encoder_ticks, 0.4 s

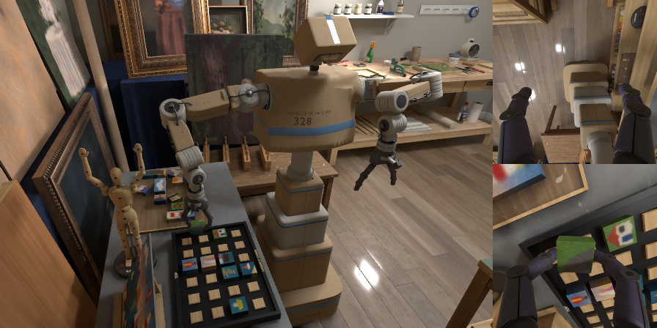R joints 40 86 -68 104 -63 -11 41, 235 -525 818, 0 -1 -100, 42 91 0, 45, tips 0 -31 146, 0 31 147. L joints 110 7 -101 88 -82 20 -100, 396 104 1023, 0 0 -100, 0 -100 0, 126, tips 0 75 146, 0 -74 147. Torso joints 535. Base. Camera 1184 -592 1648, -83 23 -50, 25 97 2
2505,3023,1274,3235,1334,1928,2509,45,0,-31,146,0,31,147,3303,2131,899,3050,1112,2270,912,126,0,75,146,0,-74,147,535,0,0,2048

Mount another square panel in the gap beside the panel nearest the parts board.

2595,2814,1296,3165,1188,1846,2374,30,0,-21,144,0,17,144,3303,2132,900,3052,1112,2270,914,126,0,75,146,0,-74,147,535,0,0,2048
